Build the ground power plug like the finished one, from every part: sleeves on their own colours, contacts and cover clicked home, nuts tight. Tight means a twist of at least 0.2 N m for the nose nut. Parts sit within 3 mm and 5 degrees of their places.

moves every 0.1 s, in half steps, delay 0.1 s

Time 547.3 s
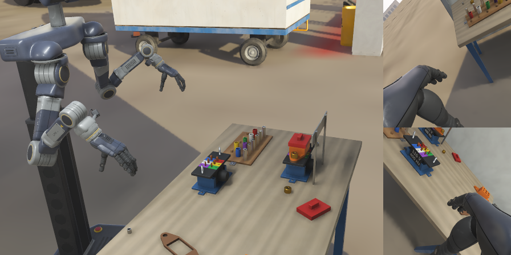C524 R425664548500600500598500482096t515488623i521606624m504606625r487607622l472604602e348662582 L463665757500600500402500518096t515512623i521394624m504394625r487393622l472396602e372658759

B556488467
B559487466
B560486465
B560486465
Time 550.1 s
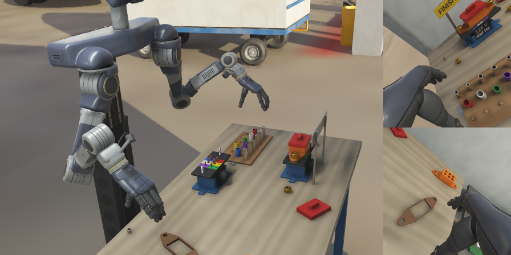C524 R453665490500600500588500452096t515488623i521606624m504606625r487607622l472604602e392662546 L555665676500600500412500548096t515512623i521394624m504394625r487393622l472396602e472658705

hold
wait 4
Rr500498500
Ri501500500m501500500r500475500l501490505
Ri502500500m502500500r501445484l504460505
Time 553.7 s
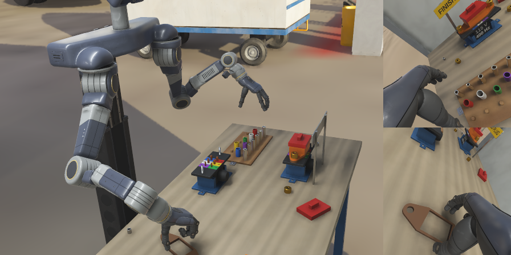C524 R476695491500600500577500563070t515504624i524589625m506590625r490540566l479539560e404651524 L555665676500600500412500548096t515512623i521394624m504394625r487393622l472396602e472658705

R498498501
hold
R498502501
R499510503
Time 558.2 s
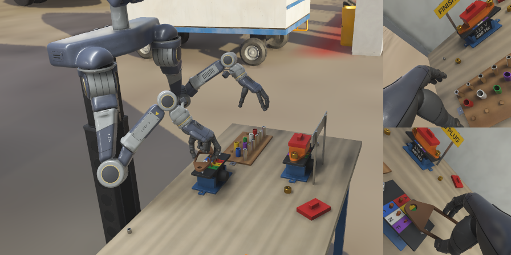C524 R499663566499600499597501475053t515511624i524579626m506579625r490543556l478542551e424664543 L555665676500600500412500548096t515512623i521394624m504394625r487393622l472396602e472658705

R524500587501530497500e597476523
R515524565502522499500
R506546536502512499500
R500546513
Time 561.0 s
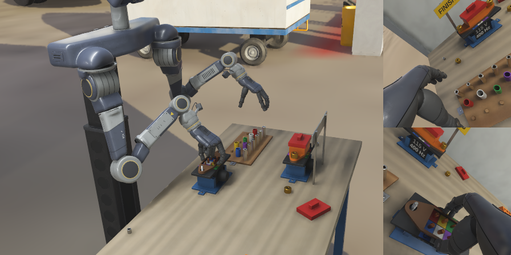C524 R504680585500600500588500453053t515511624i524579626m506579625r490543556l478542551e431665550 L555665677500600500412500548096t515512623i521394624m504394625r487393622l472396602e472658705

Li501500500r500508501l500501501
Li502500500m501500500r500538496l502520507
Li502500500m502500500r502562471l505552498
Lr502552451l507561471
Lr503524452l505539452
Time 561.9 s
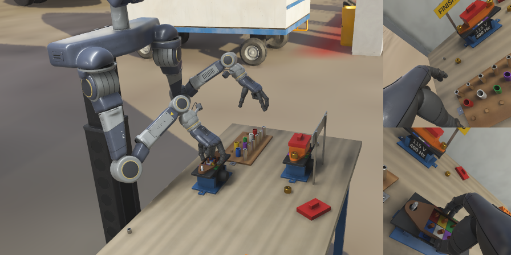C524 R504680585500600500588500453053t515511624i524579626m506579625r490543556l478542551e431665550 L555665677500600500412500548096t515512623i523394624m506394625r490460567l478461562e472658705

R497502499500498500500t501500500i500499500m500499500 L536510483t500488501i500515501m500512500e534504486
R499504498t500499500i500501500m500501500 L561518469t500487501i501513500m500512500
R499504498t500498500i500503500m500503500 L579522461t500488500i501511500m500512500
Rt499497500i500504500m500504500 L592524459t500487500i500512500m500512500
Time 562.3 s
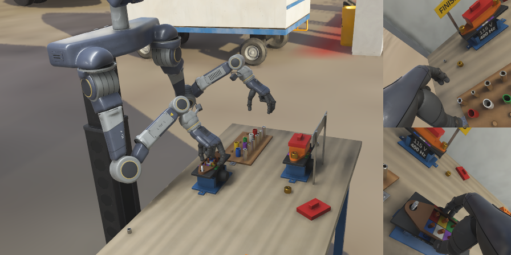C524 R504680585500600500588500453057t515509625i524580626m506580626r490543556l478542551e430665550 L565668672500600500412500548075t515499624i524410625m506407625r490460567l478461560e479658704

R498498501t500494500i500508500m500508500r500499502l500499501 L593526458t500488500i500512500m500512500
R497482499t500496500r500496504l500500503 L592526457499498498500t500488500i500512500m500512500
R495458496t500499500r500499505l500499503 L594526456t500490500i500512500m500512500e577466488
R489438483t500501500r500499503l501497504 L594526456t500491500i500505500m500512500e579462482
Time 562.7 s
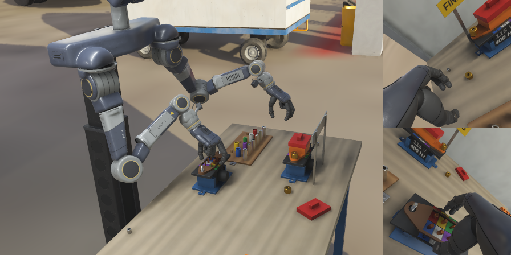C524 R505679585500600500588500453068t515504625i524587626m506587626r490541558l478541552e431665549 L584674664499600500412499548048t515486624i524424625m506421625r490460567l478461560e495652703

R478430464r499501504l501498505 L594526456t500491500i500506500m500505500e577462470
R468442440 L595524457501498497500t500497500m500505500e577460458
R456462419r500500503 L592524457t500496500i500503500e577456449
R449478407r500500502l500500502 L584532461t500495499i499503499m500504499r500500499
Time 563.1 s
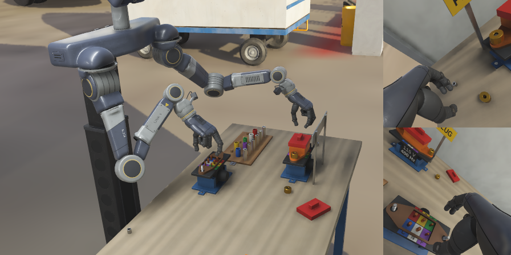C524 R500665575500600500589500453069t515505625i524588626m506589626r490541563l478539558e434662545 L608681653499600500412499547028t515475625i524433626m506432625r490460567l478461560e513643697

R448484405 L567548468t501481495i499509498m500509497r500500497l501500498
R449486407r500499501e423514517 L544554481t500499500i500499500m501500500r500499500l501500500
R451488406r500499501e435508519 L519550494r500500501
R450488404l501500500e447506520 L505534502r500500501
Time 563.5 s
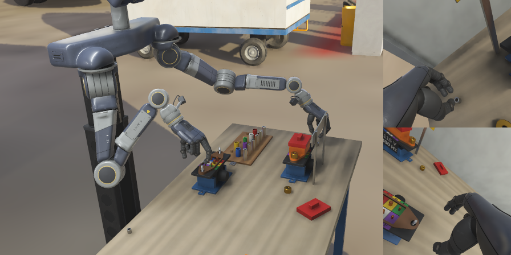C524 R489661555500600500589500454069t515505625i524588626m506589626r490541565l478539560e417666547 L621691647499600500412499547015t515467623i523437625m506436624r490460565l479461559e525636685

R447486403e459502513 L498516501t500504501
R447486403e468498499
R449488402e472494486
R449488402e473488476
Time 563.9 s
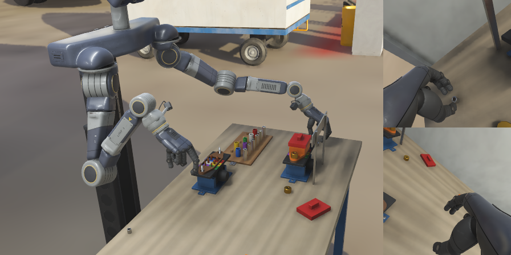C524 R478658533500600500589500454069t515505625i524588626m506589626r490540566l479539560e407667551 L621695647500600500412500547024t515473625i524434625m507434625r490460566l479461560e525637683

R450486404e472484470
R451486406e472482465
R449486407e471478463
R451496410
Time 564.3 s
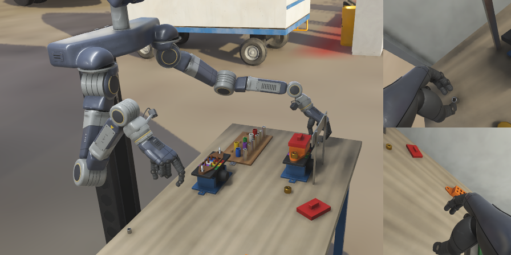C524 R468655512500600500589500454069t515505625i524588626m506589626r490540566l479539560e401664545 L621695647500600500412500547024t515473625i524433625m507434625r490460566l479461560e525637683

R456516419
R468536440
R482552467
R493546488
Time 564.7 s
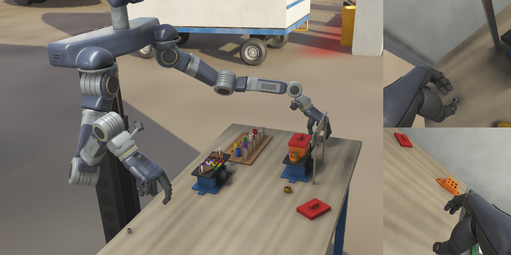C524 R460660496500600500589500454069t515505625i524588626m506589626r490540566l479539560e397662544 L621695647500600500412500547024t515473625i524434625m507434625r490460566l479461560e525636683

R497522499
hold
hold
hold
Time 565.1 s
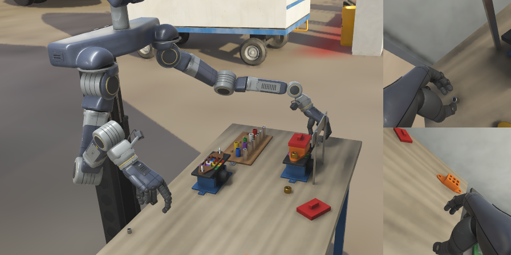C524 R459665496500600500588500453069t515505625i524588626m506589626r490540566l479539560e398664549 L621695647500600500412500547024t515473625i524433625m507434625r490460566l479461560e525636683

hold
hold
R499500503 L497496499
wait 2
R498498501
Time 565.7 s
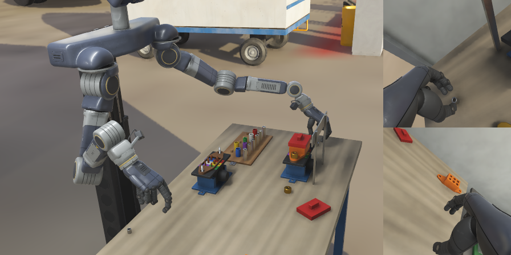C524 R459665496500600500588500453069t515505625i524588626m506589626r490540566l479539560e398665549 L621694647500600500412500547024t515473625i524433625m507434625r490460566l479461560e525636683

hold
L496500502
L495508503
L494516501
L496522500
L496522500
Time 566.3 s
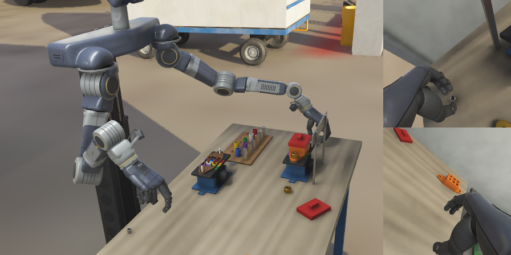C524 R460665496500600500588500453069t515505625i524588626m506589626r490540566l479539560e398665549 L621697647500600500412500547024t515473625i524433625m507434625r490460566l479461560e524637682

L496512500
L498502501
L498498501
hold
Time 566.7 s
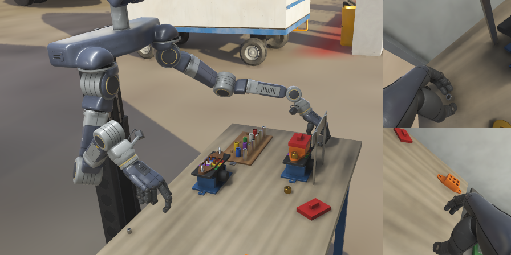C524 R460665496500600500588500453069t515505625i524588626m506589626r490540566l479539560e398664549 L621700647500600500412500547024t515473625i524433625m507434625r490460566l479461560e524638681

Lt500494500i500504500m500504500
Lm500505500
Lt500494500i500505500m500505500
Lt500495500i500505500m500505500
Lt500495500i500505500m500505500
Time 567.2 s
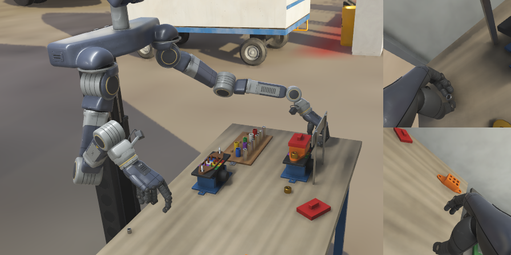C524 R460665496500600500588500453069t515505625i524588626m506589626r490540566l479539560e398664549 L621700647500600500412500547013t515467625i524438625m507439625r490460566l479461560e524638681

Lt500495500i500505500m500505500
Lt500500499i500505500m499500500
Lt500497499i500501500m499502499
Lt500492498i499502499m500503499r500500499l500500499
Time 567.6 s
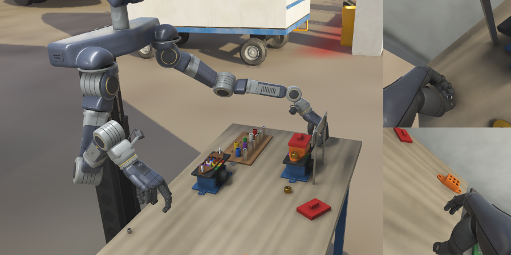C524 R460665496500600500588500453069t515505625i524588626m506589626r490540566l479539560e398664549 L621700647500600500412500547007t515465625i524443626m506442626r490460566l479461560e524638681

Lt501490497m500504498r500500497l500500497
L498494501i499503498
L496472500t500493498m500504498r500500497l500500497
L490446499r500500497
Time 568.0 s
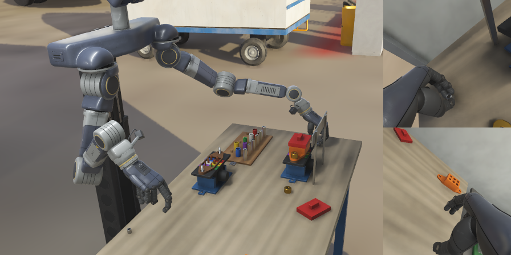C524 R460665496500600500588500453069t515505625i524588626m506589626r490540566l479539560e398665549 L621700647500600500412500547005t515462624i524442626m506442625r490460564l479461557e524638681

L475430491r500500497l501499498
L456426483r500500497l501499498
L433438473e472518536
L416454466t500491497i499504499m499505498r500499498l500500498e464526533
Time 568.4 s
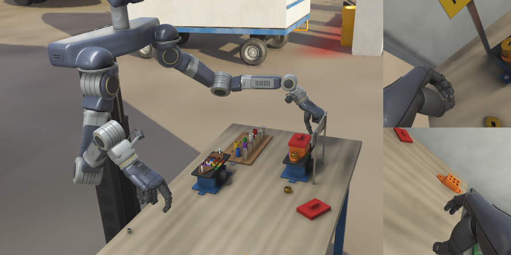C524 R460665496500600500588500453069t515505625i524588626m506589626r490540566l479539560e398665549 L614684644501600500411500547005t515463624i524442625m507442625r490460560l479460554e521639688

L407468462t501490497l500500498
L406472460i499505499r500499498
L406474460m500505498l500499499
L404474461r499499499l500499499
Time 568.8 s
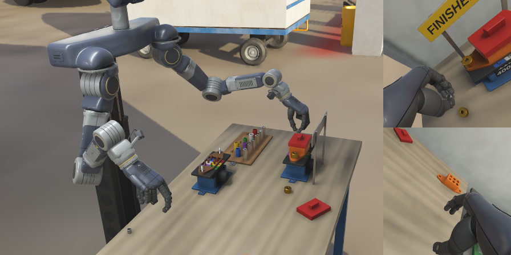C524 R460665496500600500588500453069t515505625i524588626m506589626r490540566l479539560e398665549 L594677636501600500411501546005t515462624i523442625m506443625r491459558l479460552e512647693

L403474459t500491497r499499499e470524500
L403474459e474520498
L404474461e477518492
L404474461r500499499
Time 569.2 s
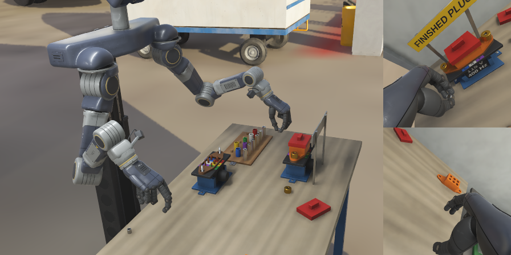C524 R459665496500600500588500453069t515505625i524588626m506589626r490540566l479539560e398665549 L573671627501600500411501546005t515462624i524443625m506443625r490458557l478459551e504653693

L404474461
L403474459
L405474459
L406474460e508504477
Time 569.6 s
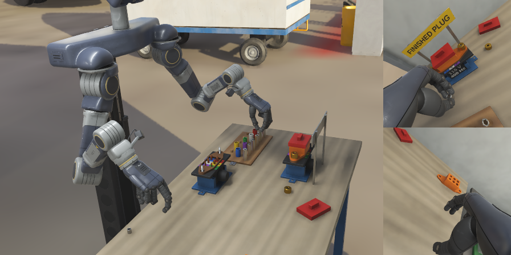C524 R459665496500600500588500453069t515505625i524588626m506589626r490540566l479539560e398665549 L552665619501600500411501546005t515462624i523443625m506443625r490458556l478459551e500657690

L404474461e515500474
L405474463e522500465
L407476462e528498455
L408482461e529496448
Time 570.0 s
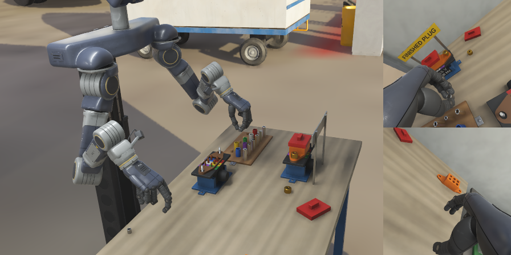C524 R459665496500600500588500453069t515505625i524588626m506589626r490540566l479539560e398665549 L534660611501600500411500546005t515462624i523443625m506443625r490458556l478459551e502658683

L416504466e508504457
L429528475
L455546484
L478554494
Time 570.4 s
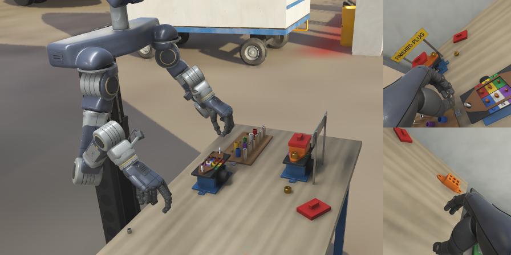C524 R459665496500600500588500453069t515505625i524588626m506589626r490540566l479539560e398665549 L515662603500600500412500547005t515462624i523443625m506443625r490458556l478459551e503659675

L493544499
L498528501
L499514503
hold
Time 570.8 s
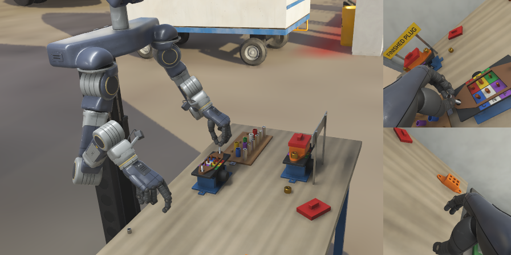C524 R459665496500600500588500453069t515505625i524588626m506589626r490540566l479539560e398665549 L513670602500600500411500546005t515462624i523443625m506443625r490458556l478459551e495663679

hold
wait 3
L499500503
L500500504
hold
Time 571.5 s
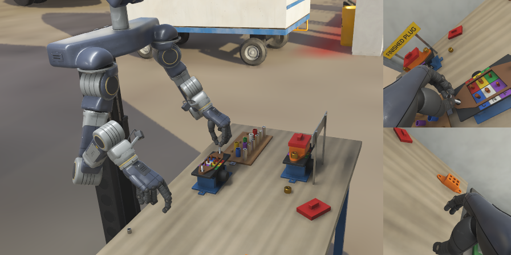C524 R459665496500600500588500453069t515505625i524588626m506589626r490540566l479539560e398665549 L513671602500600500412500547005t515462624i523443625m506443625r490458556l478459551e494663680

hold
hold
L497502504
L496504505
hold
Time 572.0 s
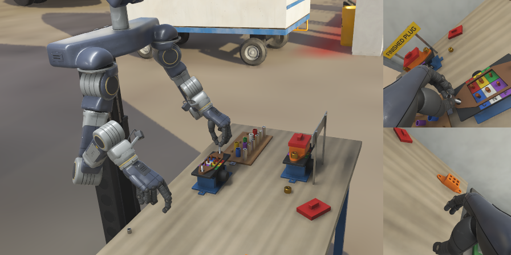C524 R459665496500600500588500453069t515505625i524588626m506589626r490540566l479539560e398665549 L513671602500600500412500547005t515462624i523443625m506443625r490458556l478459551e494663680

L496502502
Lt500491497i499506498
L499504503
L499506503
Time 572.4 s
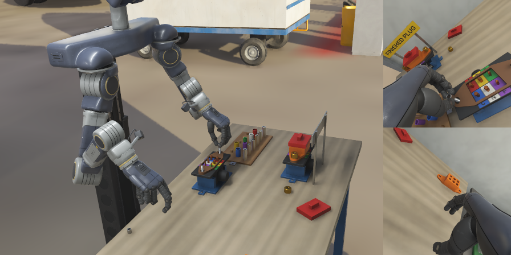C524 R459665496500600500588500453069t515505625i524588626m506589626r490540566l479539560e398665549 L513672603500600500412500547005t515462624i524443625m506443625r490458556l478459551e493663681

L499506503
L499504503
hold
hold
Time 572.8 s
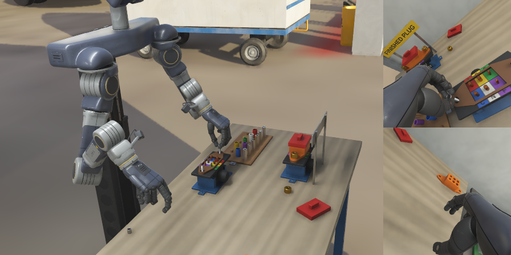C524 R459665496500600500588500453069t515505625i524588626m506589626r490540566l479539560e398665549 L513673603500600500412500547005t515463624i524443625m506443625r490458556l478459551e493663682

hold
L496514502e501496511
L496526502
L499522503
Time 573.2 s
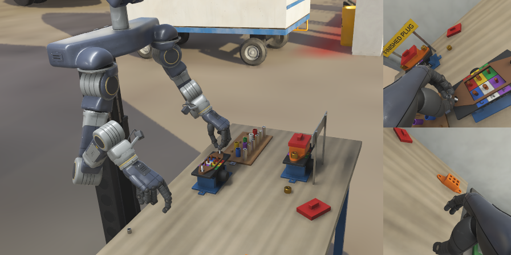C524 R459665496500600500588500453069t515505625i524588626m506589626r490540566l479539560e398665549 L512675603500600500412500547005t515463624i524443625m506443625r490458556l478459551e493662683

L499512503
L497510504
L498508501
L498504501
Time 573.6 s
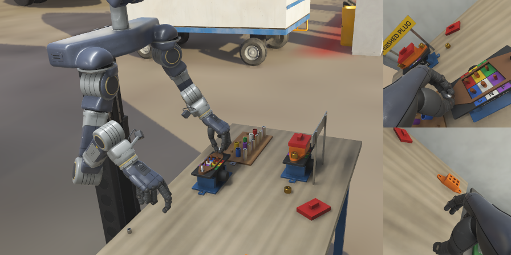C524 R459665496500600500588500453069t515505625i524588626m506589626r490540566l479539560e398665549 L512678603500600500412500547005t515463624i524443625m506443625r490458556l478459551e493662686

hold
hold
Lt500493498i499504498m500504498
L499502503t500498499i500501499m500501499
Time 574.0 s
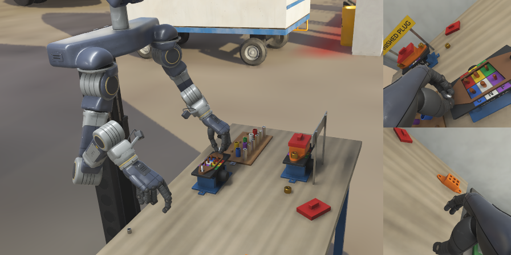C524 R459665496500600500588500453069t515505625i524588626m506589626r490540566l479539560e398665549 L512679603500600500412500547004t514462624i524443625m506443625r490458556l478459551e493662686

L501504502t500501500i500499500m500499500
Lt500502500i500498500m500498500
Lt500504500i500497500m500497500
L499498503t500505500i500496500m500496500
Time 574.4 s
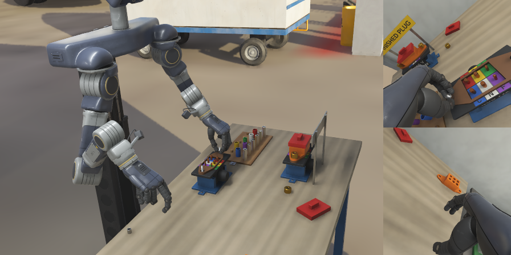C524 R459665496500600500588500453069t515505625i524588626m506589626r490540566l479539560e398664549 L513679603500600500412500547007t515463624i524442625m506441625r490458556l478459551e493661686

L498474501t500511500i500491500m500492500r500500503l500501502
L497446499i500493500m500494500r500501504l500502505
L492428493500502500500t500504500i500497500m500497500r500500505l500501504e525502441
L481426481500506500500r500501504e555488429
